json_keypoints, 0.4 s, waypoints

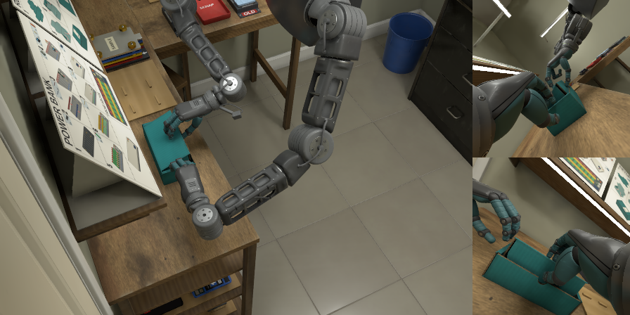R 491 133 887, 52 -2 -86, 86 -5 52, 31, tips 15 25 124, 24 71 125, 6 72 125, -10 41 62. L 528 264 865, 7 -72 -69, 11 69 -72, 25, tips 15 -26 124, 21 -65 125, 4 -67 125, -13 -68 122. Base. Camera 773 1122 2110, -26 -54 -80, -90 43 0
{"right": {"points": [429.4, 136.2, 990.3, 469.3, 134.7, 874.3, 513.1, 132.3, 900.7], "thumb": [15.0, 25.4, 124.1], "index": [23.8, 71.2, 125.4], "middle": [6.3, 72.0, 125.4], "ring": [-10.0, 41.2, 62.1]}, "left": {"points": [519.3, 350.6, 947.7, 530.7, 279.3, 849.3, 525.7, 248.2, 881.6], "thumb": [15.1, -25.8, 124.1], "index": [21.0, -64.6, 124.7], "middle": [4.2, -67.2, 125.3], "ring": [-12.6, -68.4, 122.0]}, "base": [0.0, 0.0, 0.000]}

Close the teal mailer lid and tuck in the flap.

{"right": {"points": [447.9, 136.4, 1004.6, 458.8, 135.8, 882.3, 508.2, 133.0, 897.8], "thumb": [15.0, 24.4, 124.1], "index": [22.8, 71.6, 125.3], "middle": [6.3, 71.6, 125.5], "ring": [-10.0, 41.1, 61.7]}, "left": {"points": [517.8, 344.6, 990.2, 532.0, 297.3, 878.3, 535.9, 258.8, 905.0], "thumb": [15.1, -25.8, 124.0], "index": [21.0, -67.0, 125.3], "ring": [-12.6, -68.0, 121.9]}, "base": [0.1, -0.2, 0.000]}
